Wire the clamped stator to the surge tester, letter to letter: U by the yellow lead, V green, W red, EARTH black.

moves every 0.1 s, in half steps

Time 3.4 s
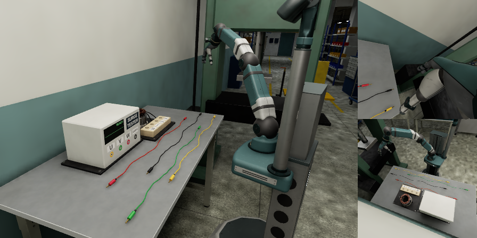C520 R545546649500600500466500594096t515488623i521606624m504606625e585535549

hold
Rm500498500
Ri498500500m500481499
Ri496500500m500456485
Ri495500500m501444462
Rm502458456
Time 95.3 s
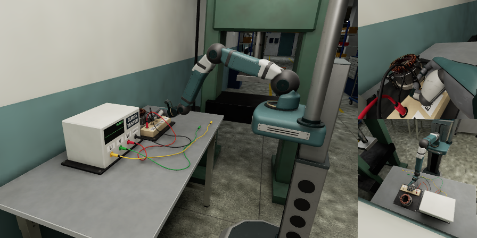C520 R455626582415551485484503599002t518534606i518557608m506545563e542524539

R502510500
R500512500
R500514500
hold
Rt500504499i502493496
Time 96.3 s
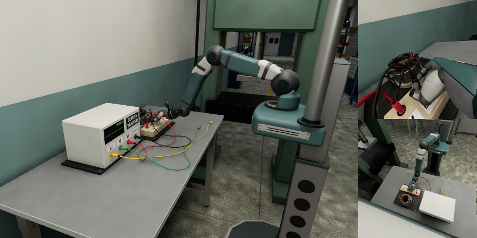C520 R455628582415551485485503599002t518534606i519557608m506545563e542526539

R500510498502498500500t501518490i504482487
R500518498506498501500
R500524498510496501500t501519489i503481486
R500528500510496501500m500500499
R502532498508498501500
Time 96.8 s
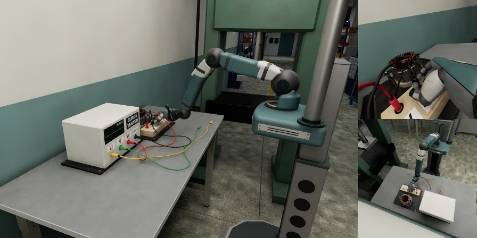C520 R455630582415551487482497598002t519534606i519557607m506545563e541530540

R502534498504498500500
Rt501520488i503482488
hold
hold
hold
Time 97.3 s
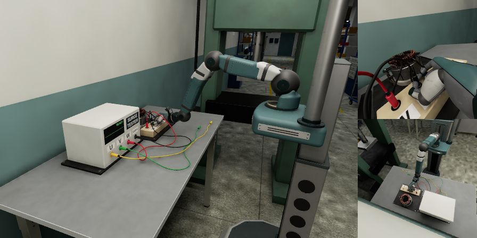C520 R455633582415551487482494598001t521535606i519557607m506545563e540533540

R502516498
R502520498
R502522498
R502520498t499515492i502486492
R502510498t500505498i501495498
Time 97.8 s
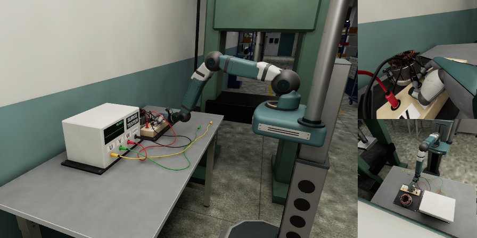C520 R455633582415551487482494598001t522535606i520557607m506545563e540533540

R502500496t499499500i499501500
R500498498t499496501i498503500
Rt499494501i499505499
Rt498493501i499507500m500499505
Rt497497500m500499506
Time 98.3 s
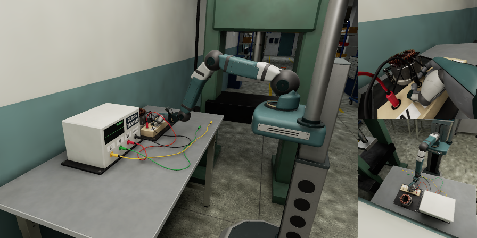C520 R455633582415551487482495598010t520528606i518564607m506544565e540532540

R504498500m500500506
R514492501500502500500i500501500m500500506
R529486505m500500506
R547478512504504498500
R560470516507504493500
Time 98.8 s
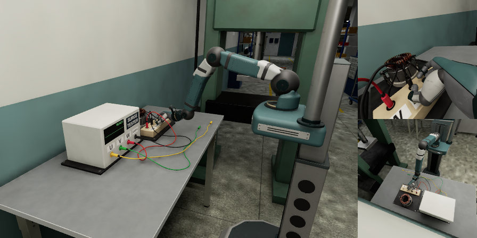C520 R462630583415552490484493598011t518529606i518566608m506544574e542528541

R563472526515502485500
R558478537520498478500t499498500i499502500
R550488541524496474500
R544496542525492471500
R542498540525492469500
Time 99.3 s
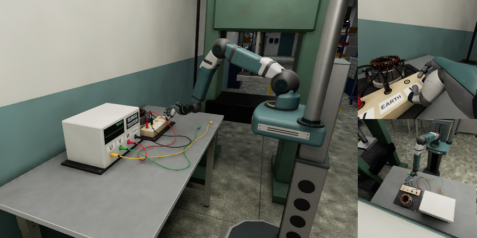C520 R476627593428570499478478595014t517527606i517568608m506544574e549518545

R544500538525490469500
R550500536523490470500
R553502533523490468500
R559502533521490468500
R563504530521490468500
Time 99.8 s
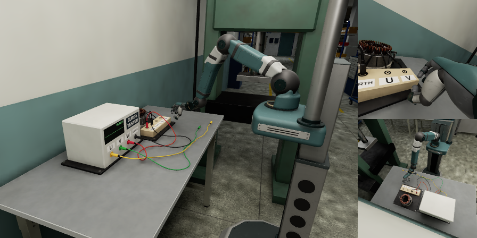C520 R490628602450586510462468587014t517527606i517568608m506544574e555513549

R569504528521490470500
R573502527521490468500
R575504525519490468500
R577504525517490466500
R579504525517490466500
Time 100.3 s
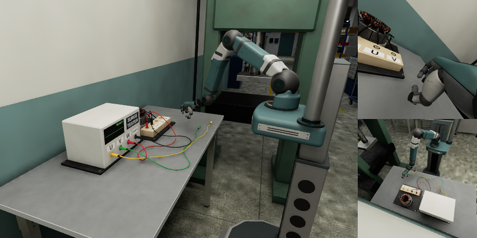C520 R510629609474594522445467577014t517527606i517568608m506544574e563508552

R581504527517488466500
R583504526515488466500
R583506524515488466500
R581506525513488467500
R581506527513488467500
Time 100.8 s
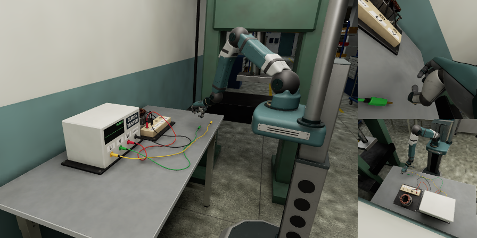C520 R531630616499594534429476566014t517527606i517568608m506544574e571504556

R581508529511486465500
R581510529511486465500
R575512527509486467500
R571516525507486469500
R560522522506488473500
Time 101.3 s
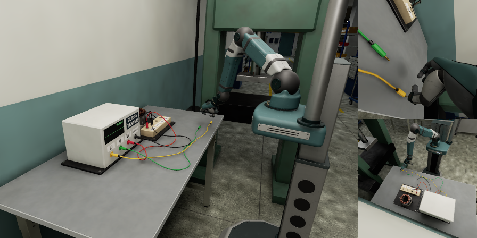C520 R550633623521588543417493555014t517527606i517568608m506544574e578504560

R550526517506490477500
R531530511505492485500
R519530506501496492500
R508522501500498496500
hold
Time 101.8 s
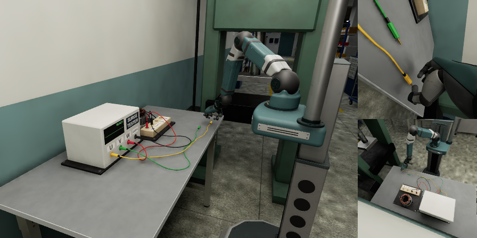C520 R556640625527585546414500551014t517527606i517568608m506544574e580509564

R500500500
hold
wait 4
R498504500
R496512500500498500500
R492520499
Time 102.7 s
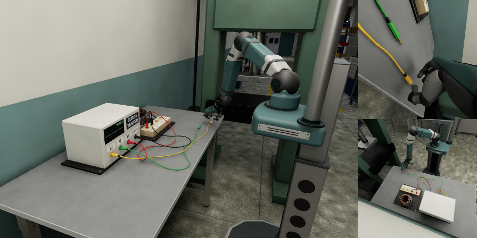C520 R556640625527585546414500550014t517527606i517568608m506544574e580510564

R492524499
R494526499
R498524498t501505500i501495500
R498518498
R500514498i501495500
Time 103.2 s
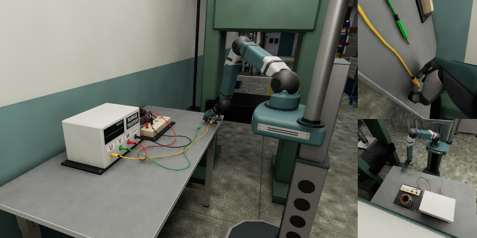C520 R555646624526585546413500550011t517529606i518565608m506544574e578515566

R500506500t500502500i500495500
Ri500495500
Rt500501500
Rt500503500i501495500
R500502500496502500500i501495500
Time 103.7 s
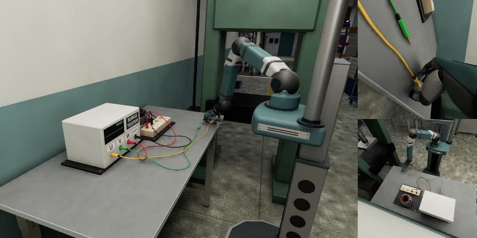C520 R555647624526585546413500550003t518533606i518559608m506544574e578516567

R500500500494506503500t500499500i500499500
R502502500492508505500t500501498i500498498m500500499
R502502500492508505500t500503498i500497498m500500497
R500500502494506503500
R500500500m500500497
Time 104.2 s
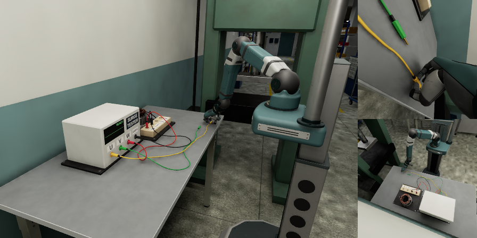C520 R555647624526588539416500554002t518534606i518558607m506544572e579515567

Rt500501500i500498500m500500497
Ri500498499m500500497
R500498500t500502499
R500488500t500504498i501495497m500500498
R498472500m500500497
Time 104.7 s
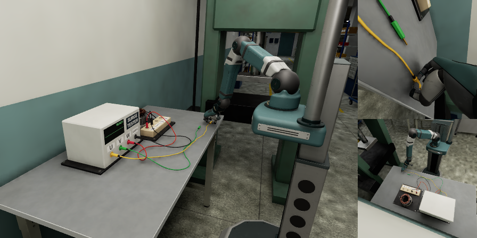C520 R555646624526588539416500555002t518534606i518558608m506544568e579514566

R496452500500502502500
R488440497499504506500i501494498m500500497
R469440491497508514500
R451448487496514522500m500501498
R438460484495516529500
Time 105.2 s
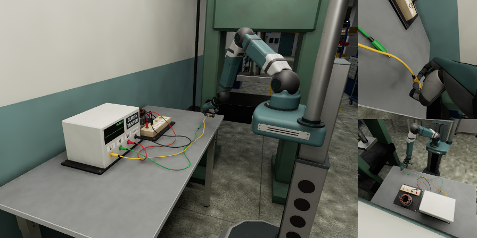C520 R549633623519591537420493559002t518534606i518557608m507544564e579504560

R432470482493518533500
R432478480491518533500t500505498i501494496m500500499
R430484479489516533500t501506498i502493496
R430486479489516533500t501507497i502492495
R432486480489516533500t501508496i502491495
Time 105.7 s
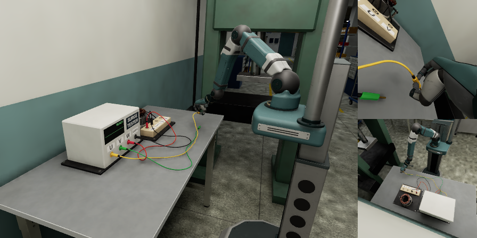C520 R531627617497596528434478572002t518534606i519557608m507545563e573502555

R432486480489516533500t501509495i501490494
R432486480489514533500t501511495i501489493
R432488480487514533500
R434488480485514534500
R434488482485514532500
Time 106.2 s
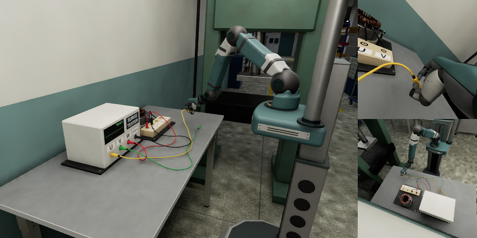C520 R513624612472594519452470582002t518534606i518557608m507545563e567503552

R434488482485512532500
R434488480485512532500t501509496i502491495
R434488480483512534500t501508496i502492495
R436488480483512532500t500504498i501495497
R436490482481512532500t500505497i501494496
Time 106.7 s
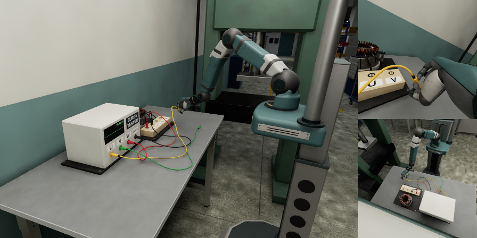C520 R496621607449585510470472591002t518534606i519557608m507545563e561506549

R436490482481510532500t500504498i501495497
R434490482481510532500t500505498i501494496
R436490480481510530500t500504498i501495497
R436492480479510530500
R436494482479508530500
